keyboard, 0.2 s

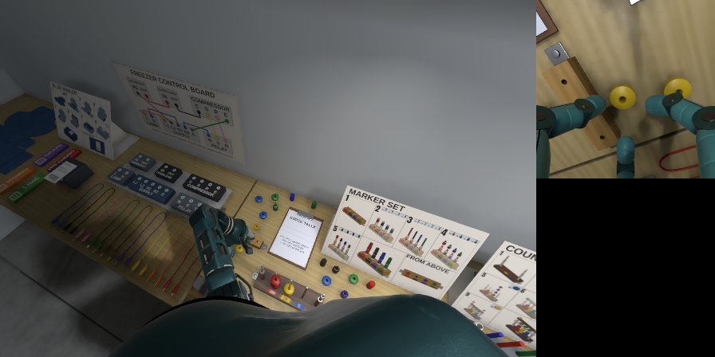R -115 841 348, 2 100 2, -99 2 -16, 45, tips 0 -31 153, 26 15 153, -27 15 152. Base. Head -35 52. Camera 1687, 0 79 62, 100 0 0

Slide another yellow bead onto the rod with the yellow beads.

> d1 f11 q1 l1
